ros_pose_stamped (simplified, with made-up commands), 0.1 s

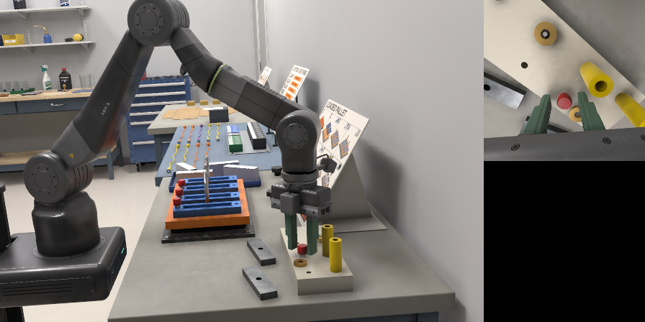R 587 -243 56, 0 0 -100, 71 -71 0, 36. Base. Camera 449 -1183 454, 3 97 -23, 100 -4 -6
pose: {position: {x: 0.5870, y: -0.2433, z: 0.0564}, orientation: {x: 0.924, y: 0.383, z: -0.001, w: 0.002}}
gripper: {position: 0.0357}
base: {forward: 0.0000, left: 0.0000, turn_left: 0.000}

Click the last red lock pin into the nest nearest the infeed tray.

pose: {position: {x: 0.5872, y: -0.2433, z: 0.0519}, orientation: {x: 0.924, y: 0.383, z: -0.001, w: 0.002}}
